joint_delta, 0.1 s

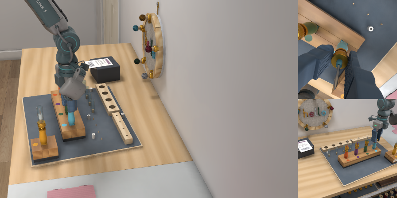R joints -15 35 116 0 29 165, 500 124 131, 0 0 -100, 51 -86 0, 24. Torso joints 249. Base. Camera 625 -1000 822, 11 86 -51, 99 -10 4

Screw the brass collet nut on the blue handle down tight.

R500501499500501499515 B500500500
